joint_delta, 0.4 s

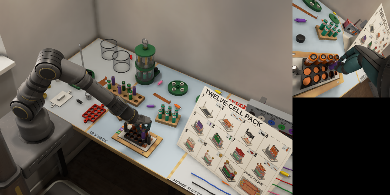R joints 73 25 18 119 55 1 -69, 336 -361 896, 0 0 -100, 71 -71 0, 6, tips 13 25 105, 13 51 106, 6 37 52. Torso joints 566. Base. Camera -459 -913 2029, 60 40 -69, 56 -83 0

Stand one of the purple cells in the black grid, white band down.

R500500500500500500500504t500497500i500502500m500500500
